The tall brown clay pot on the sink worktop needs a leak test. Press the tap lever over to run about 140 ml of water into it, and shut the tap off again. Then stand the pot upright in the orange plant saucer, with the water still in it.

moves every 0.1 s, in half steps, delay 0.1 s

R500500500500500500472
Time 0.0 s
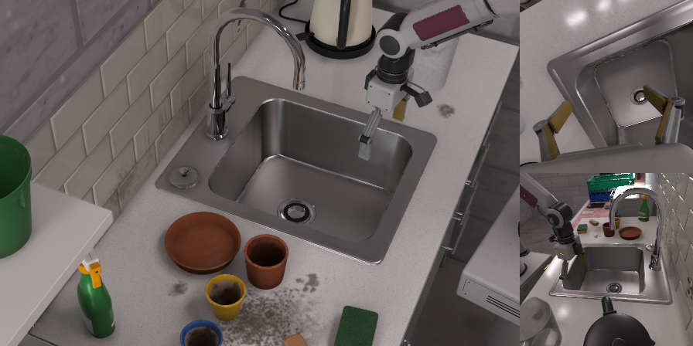C545 R569826600500600500444500417144

R496494493501498501500
R488484484503494503500
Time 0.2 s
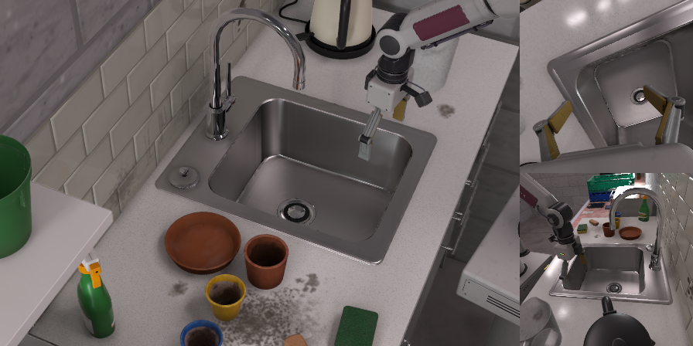C545 R569827600500600500444500417143

R474466464504488507500
R461446444505480511500
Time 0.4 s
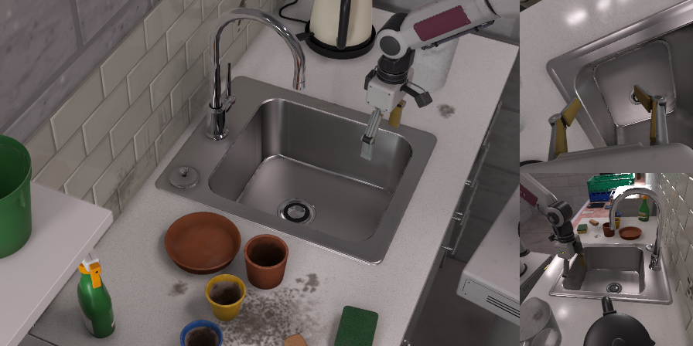C545 R568825599499600501445500416116

R446434422508474517500
R436428406508468520500
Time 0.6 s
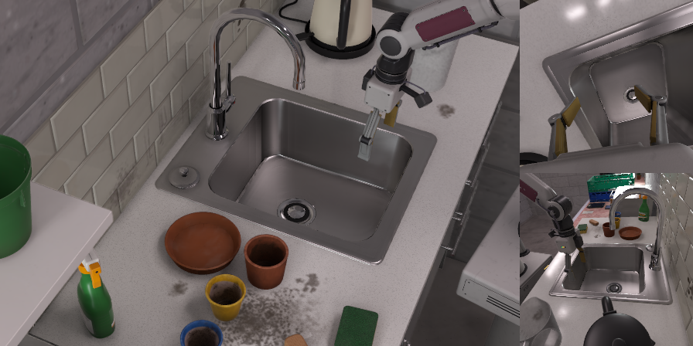C545 R565821595496600502450500414116

R428434395509466522500
R423444389508464523500
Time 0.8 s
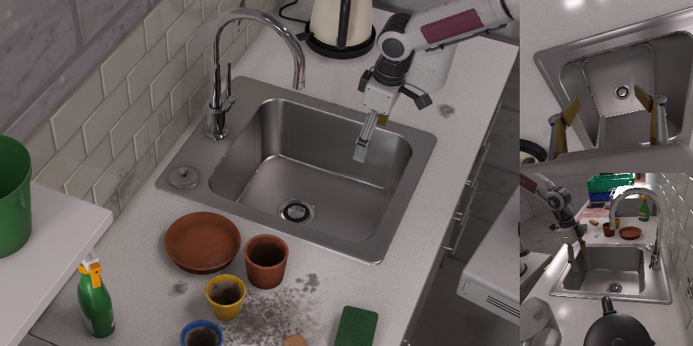C545 R560815587490599505457500410116

R420458383506464524500
R417472380504462524500
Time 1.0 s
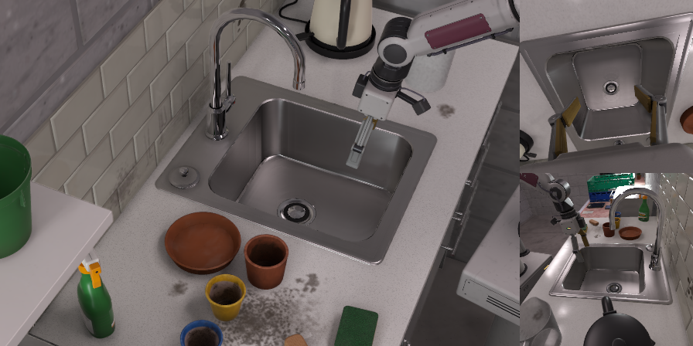C545 R554811579484599506466501406116

R417482377504464524500
R415490377502464523500
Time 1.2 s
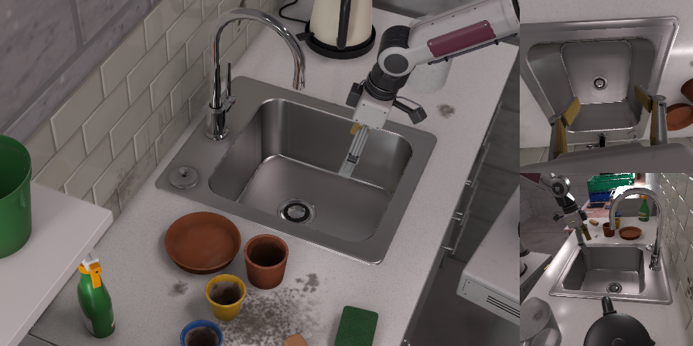C545 R547809569477597506476500403116

R415494374501466524500
R413496376501468524500
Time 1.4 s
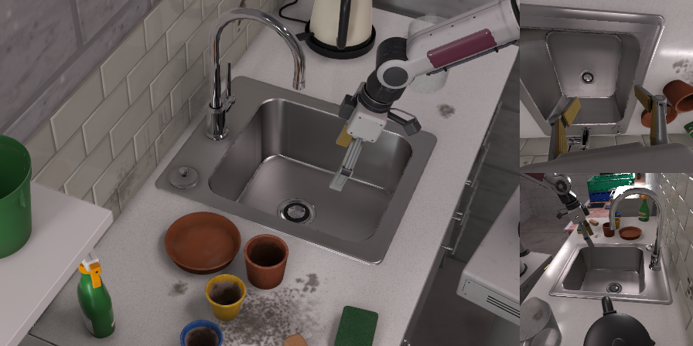C545 R540808560471596505485500401116

R415498374499468525500
R415498374499470525500
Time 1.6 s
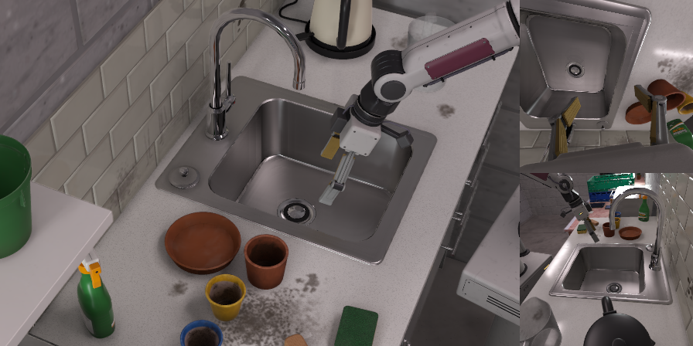C545 R533807550465594502494500400116

R415498374496472525500
R415496374496474525500
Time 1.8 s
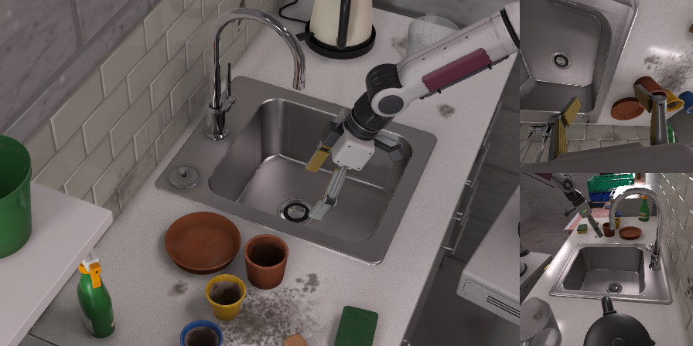C545 R527807540459591500502501400116

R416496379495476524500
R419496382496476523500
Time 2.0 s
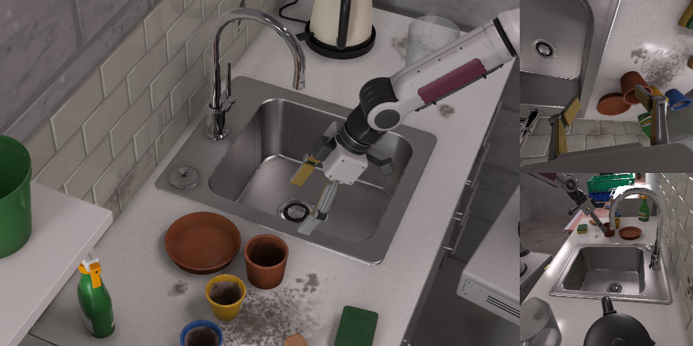C545 R520807530453588496509500400116

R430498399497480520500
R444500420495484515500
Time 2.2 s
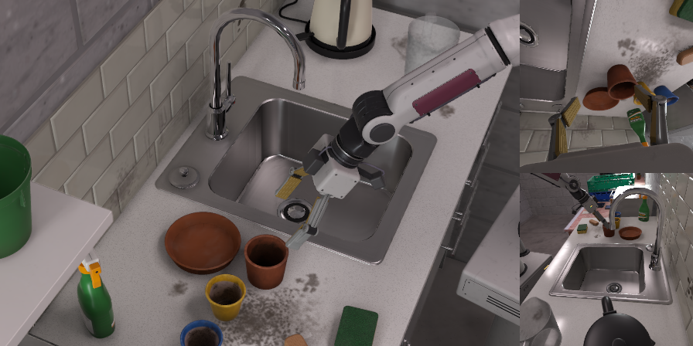C545 R513806521448585492515500401116

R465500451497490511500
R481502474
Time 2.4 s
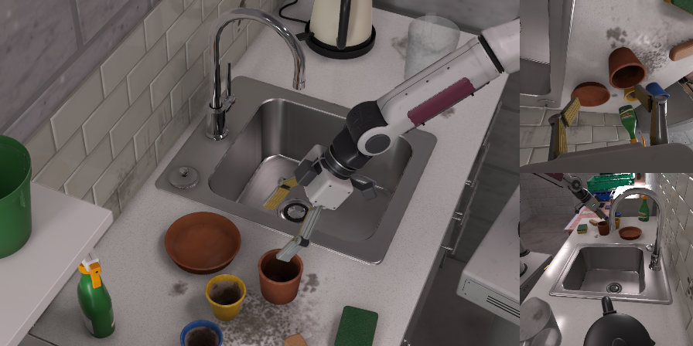C545 R509806515445583489520500402116

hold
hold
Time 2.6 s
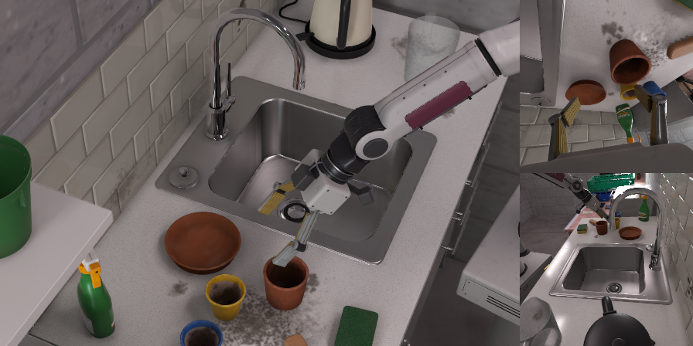C545 R508806513444582488521500402116

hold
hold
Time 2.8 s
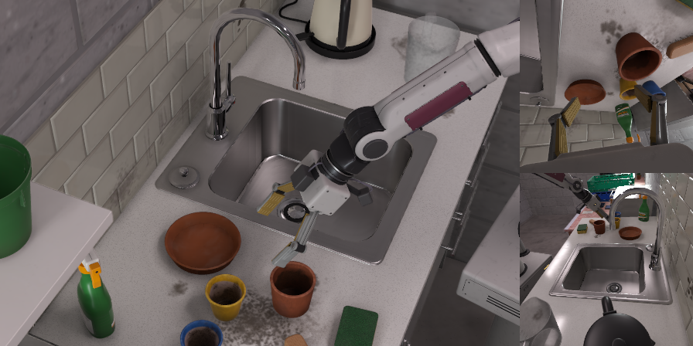C545 R507806512444582488521500402116

R507502490
R516506479500496500500
R531510457500492500500
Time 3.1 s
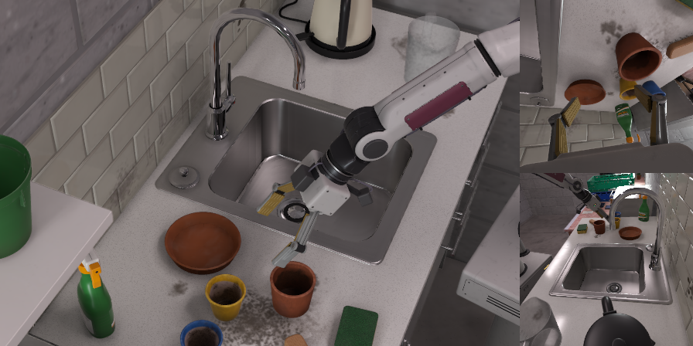C545 R508806512444582488521500402116

R541520442500488500500
R540538435499486499500
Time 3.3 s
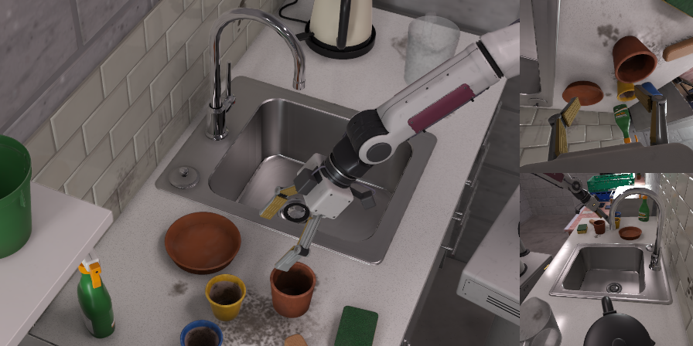C545 R509807510444582487523500403116

R530558439499488499500
R511570456
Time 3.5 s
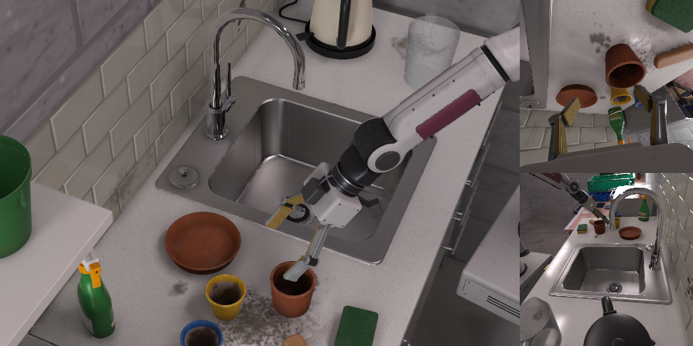C545 R513809505444582485526500403116

R499570473500496500500
R493566490
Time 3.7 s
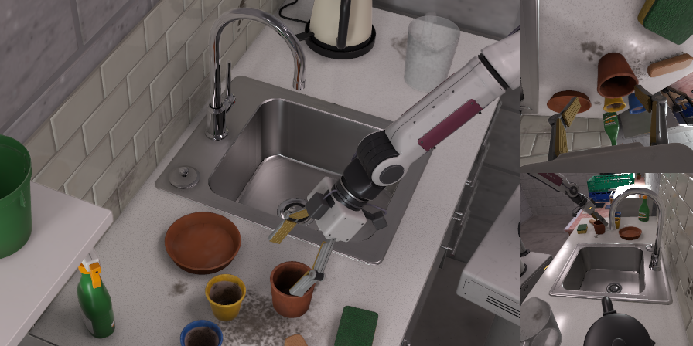C545 R514813500445581483529499404117

R493568501
R494558511
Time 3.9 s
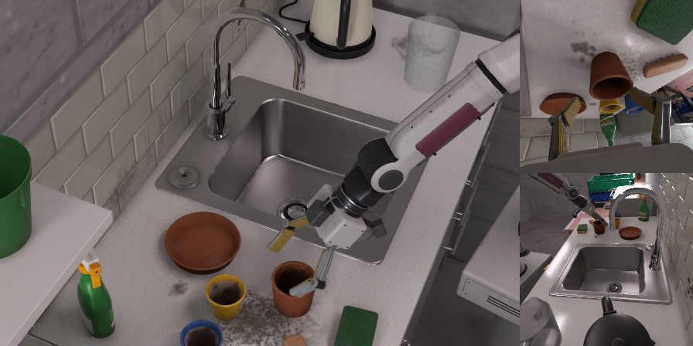C545 R514816497444580480529497404113

R495530510
hold
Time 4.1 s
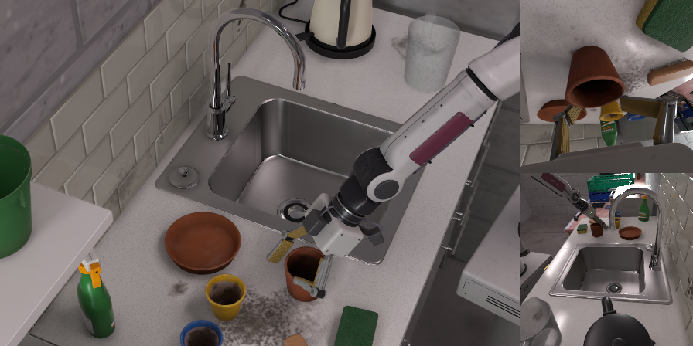C545 R513821498446582482529498404105

hold
hold
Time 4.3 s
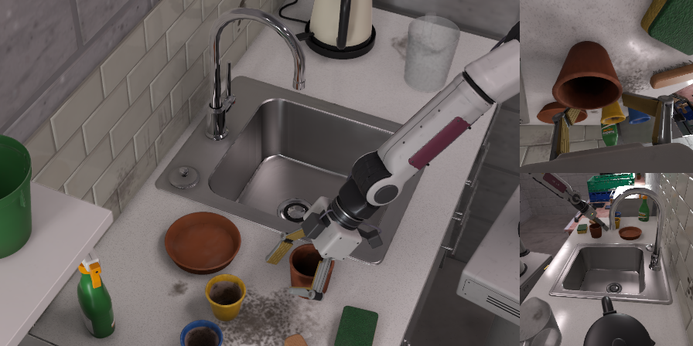C545 R513823498445582482530499404109

hold
hold
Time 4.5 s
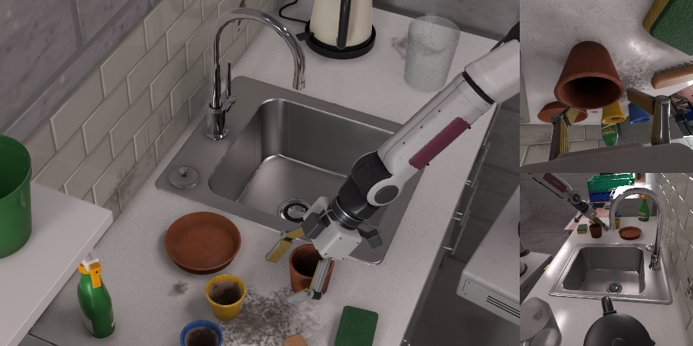C545 R513823498445582483529500404112

R511500509
R526500516
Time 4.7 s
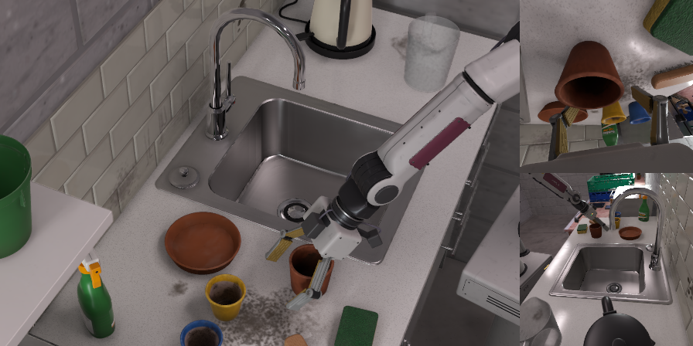C545 R513823499445582483530500404115

R544500530
R556500536500502500500
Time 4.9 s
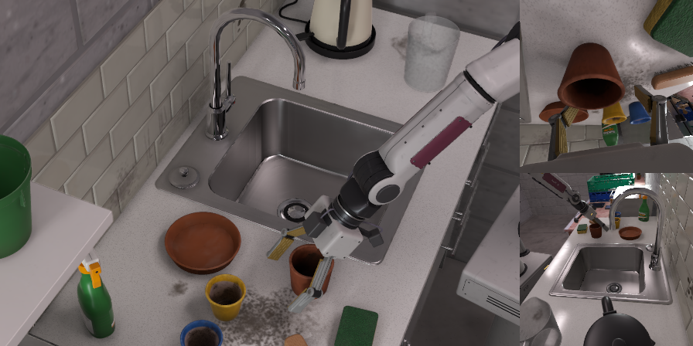C545 R514823499445582483529500404116

R553500536
R543500528
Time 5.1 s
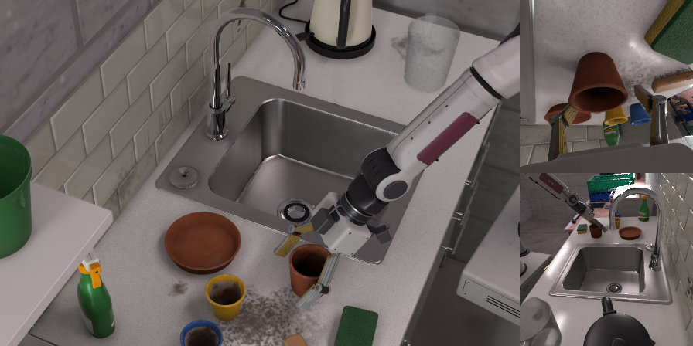C545 R518823502445582483529500404116

R525500518
hold
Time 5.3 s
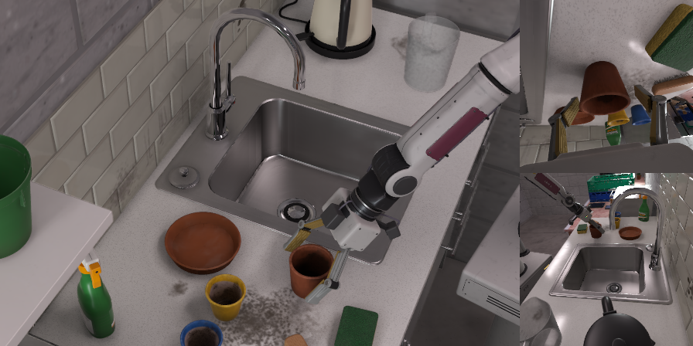C545 R522823504445582483529500404116

hold
hold
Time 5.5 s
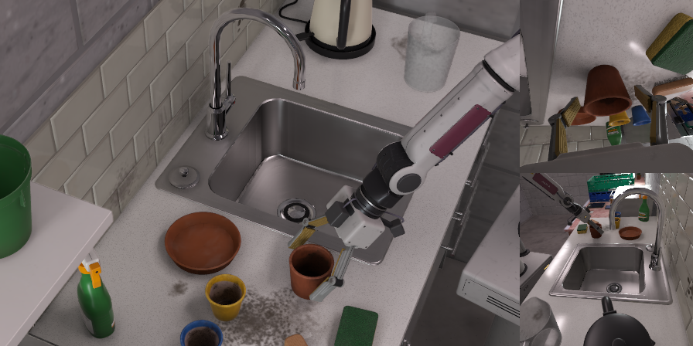C545 R524823505445582483529500404116

hold
R500500500500500500460
R500500500500500500460
R500500500500500500460
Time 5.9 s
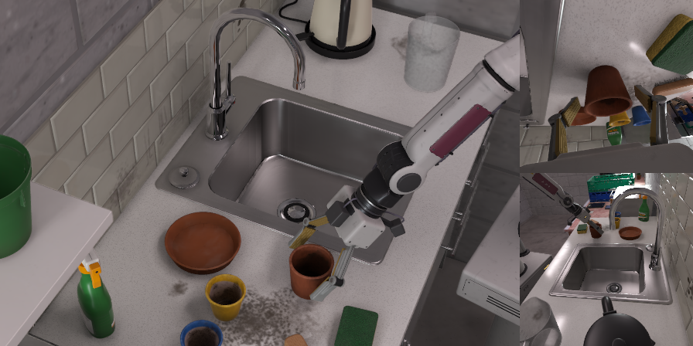C545 R524823506445582483529500404116

hold
R500500500500500500469
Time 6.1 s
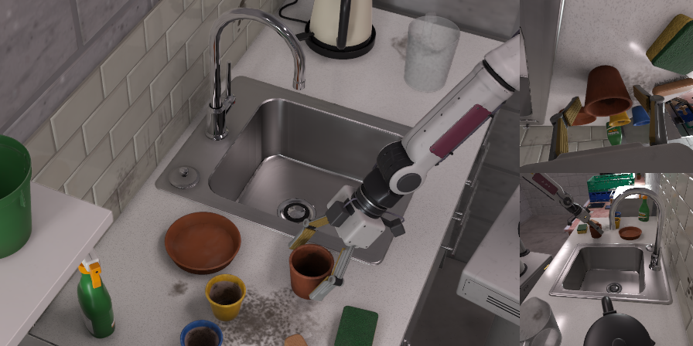C545 R524823506445582483529500404103

hold
hold
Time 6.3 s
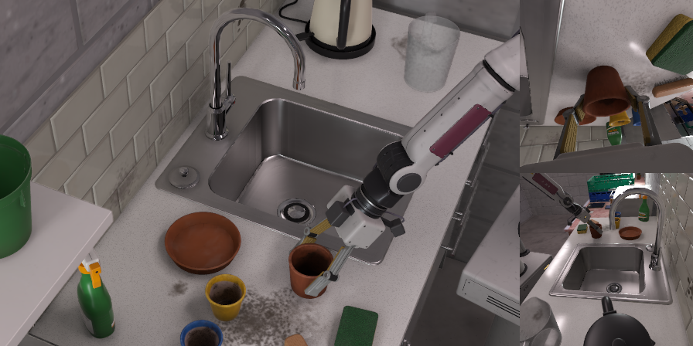C545 R524823506445582483529500404080

hold
hold
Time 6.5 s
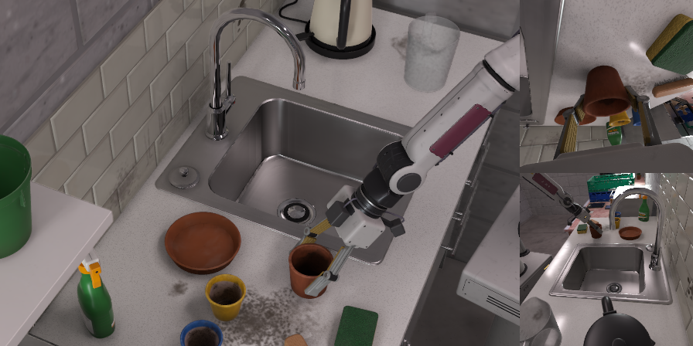C545 R524823506445582483529500404080

hold
R500492500
R500480500
R500462500
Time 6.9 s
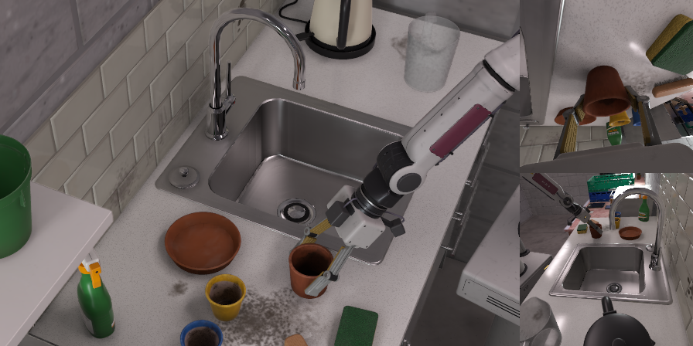C545 R524823506445582483529500404080

R500448500
R500446500
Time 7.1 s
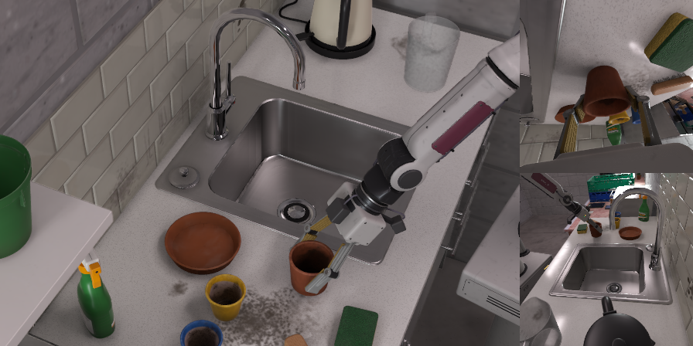C545 R524820506445582483529500404080

R500456500
R500472500500502500500
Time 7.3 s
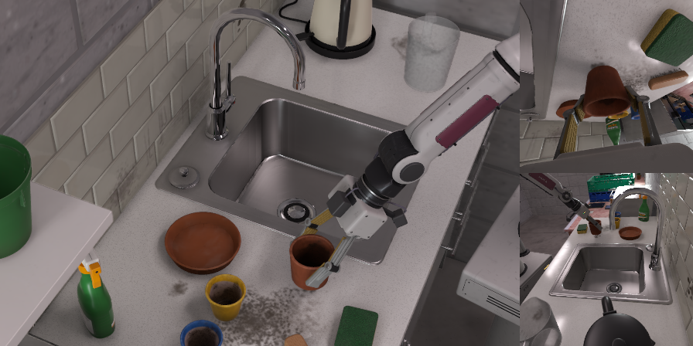C545 R524815506445582484529500404080

hold
hold
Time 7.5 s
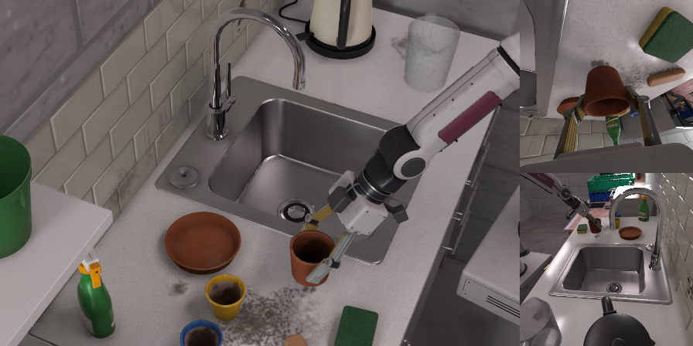C545 R524813506445582484528500404080

hold
hold
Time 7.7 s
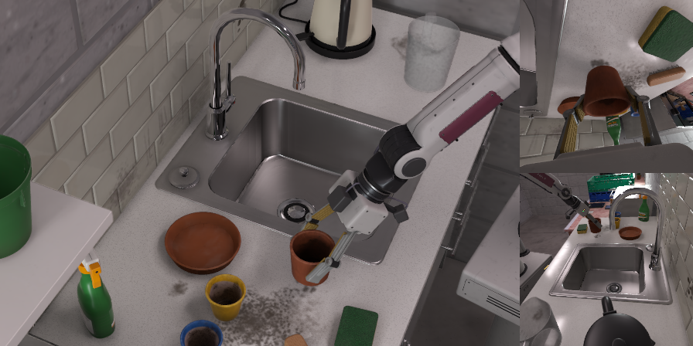C545 R524813506445582484528500404080

R498498516500502500500
R495500535500506500500
R489500568500514500500
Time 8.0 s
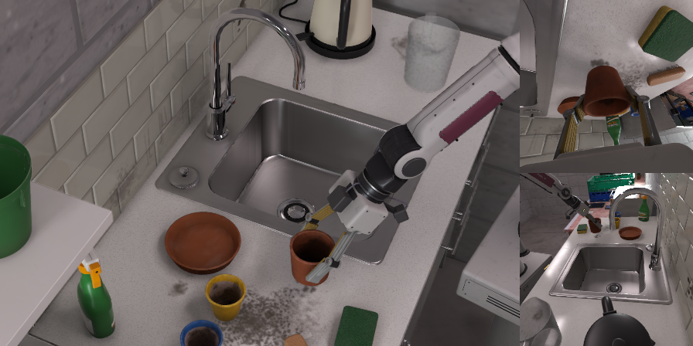C545 R524813506445582484528500404080

R484500594500520500500
R479500621501526501500
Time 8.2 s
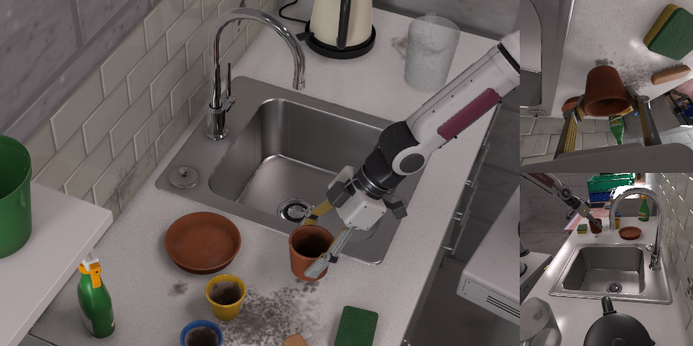C545 R523813510445582485525500403080

R477500637501528501500
R477500645501530501500
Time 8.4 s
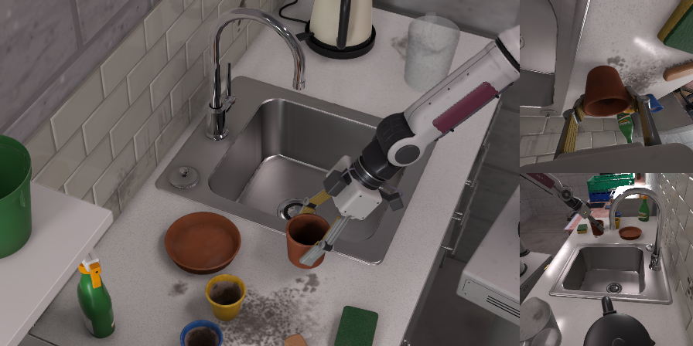C545 R522813518444582489519500402080

R477498648500532500500
R477500648500532500500
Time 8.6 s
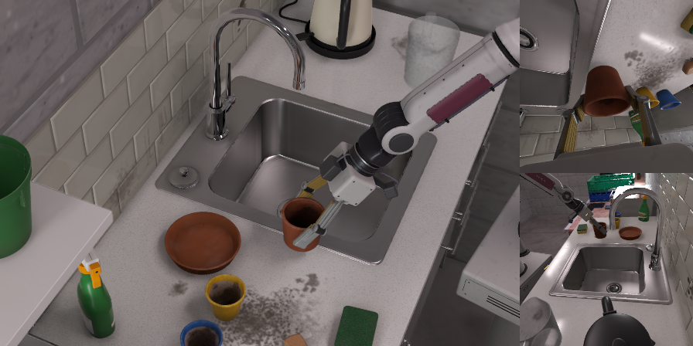C545 R520813529443582493512500401080

R477502648501532499500
R480510648503530500500
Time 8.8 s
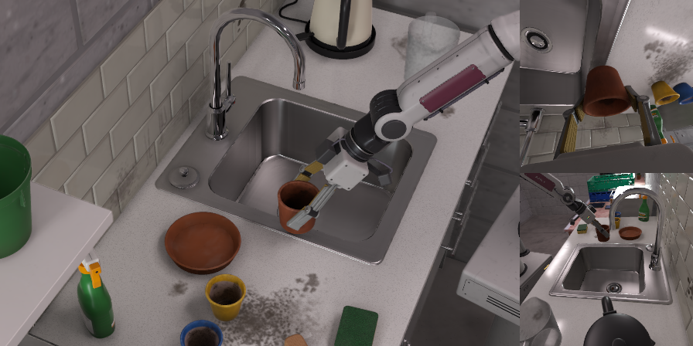C545 R519813541442582498503499400080

R483520645503528500500
R489540640501528501500
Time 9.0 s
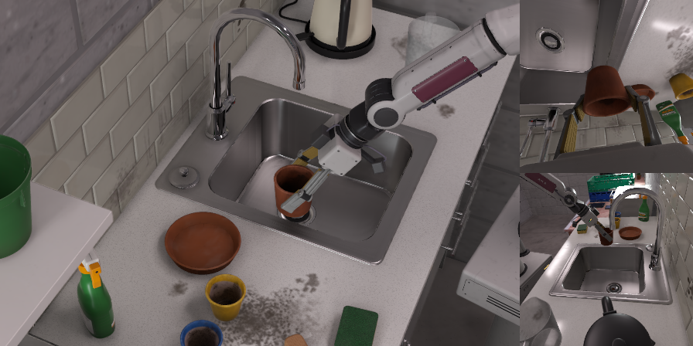C545 R517814552443582503495500400080

R495560631501526501500
R501582617500524500500
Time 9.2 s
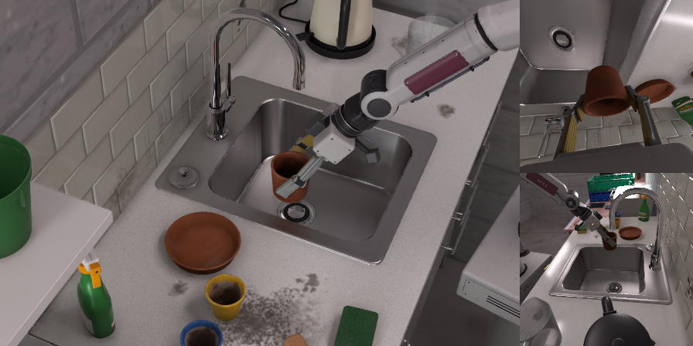C545 R516816563443582507487500401080

R508600605501520499500
R513612592501518499500
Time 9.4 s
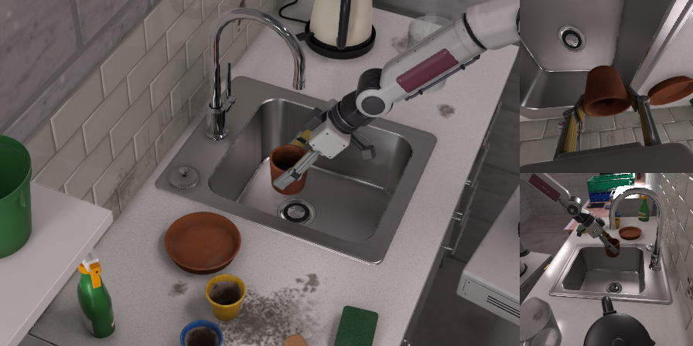C545 R516821573443581511481500402080

R517622583500516500500
R518626574500516500500
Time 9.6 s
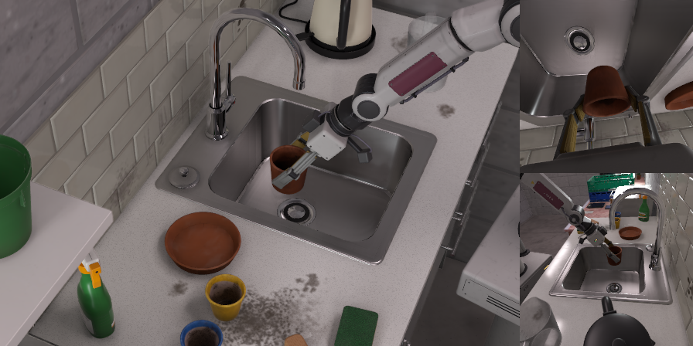C545 R516830580444582514476500403080

R516630564500512500500
R514628547500510500500
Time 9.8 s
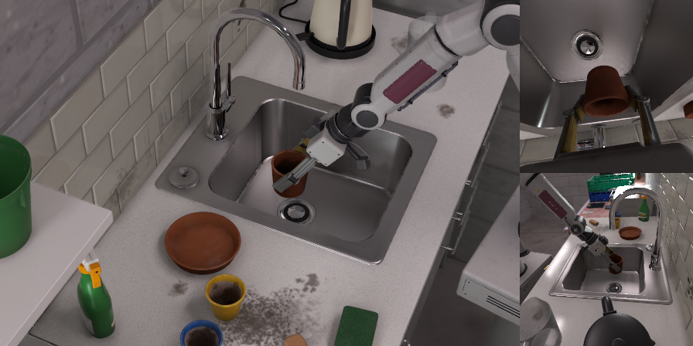C545 R518840586445582516472500404080

R509620530
R505596514
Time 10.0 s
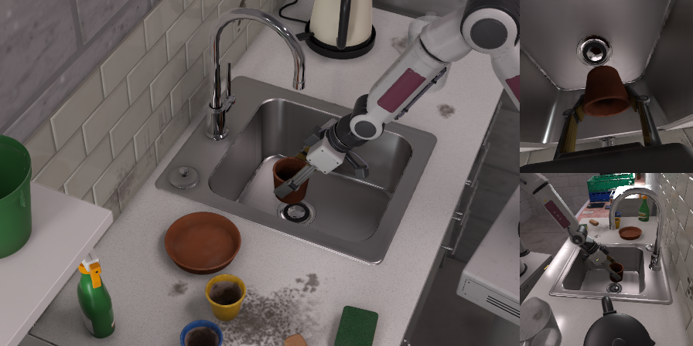C545 R519850591445582518469500405080

R503572506
R501548501
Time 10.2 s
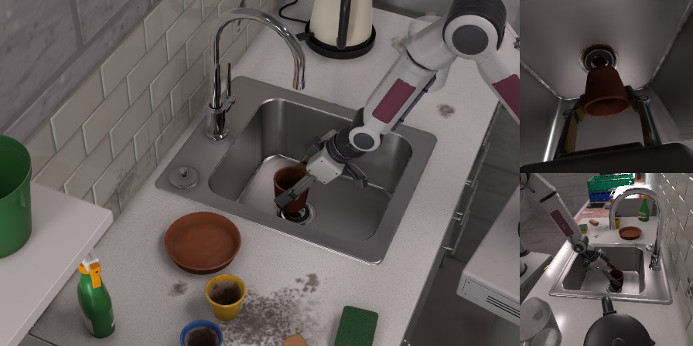C545 R519859592445582519467500405080

R500532500
R500518500
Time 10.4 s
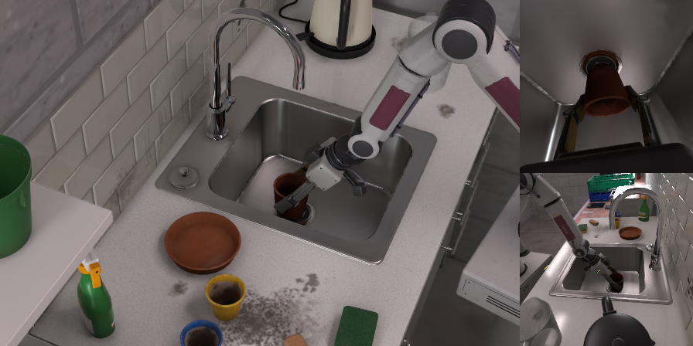C545 R519864593445582519467500405080

hold
hold
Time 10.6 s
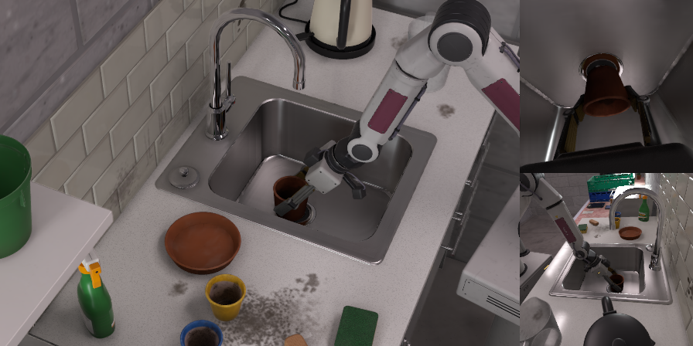C545 R519865593445581519467500405080

hold
R501506499500500500530
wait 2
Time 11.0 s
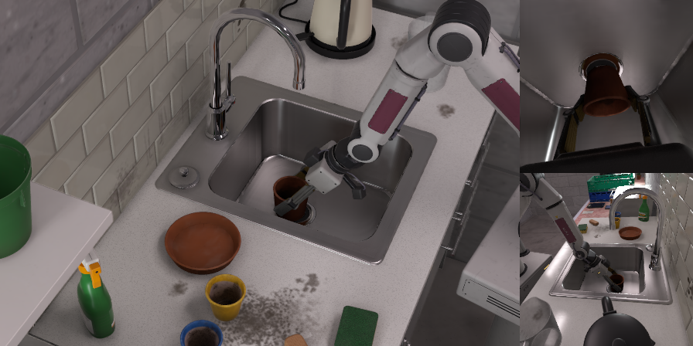C545 R519865593445581519467500405080

hold
hold
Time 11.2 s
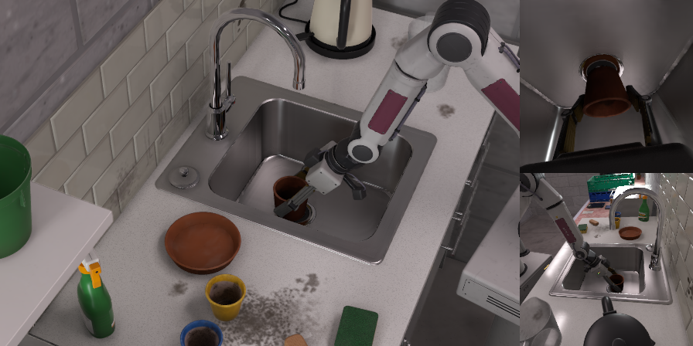C545 R519866593445581519467500405096

hold
hold
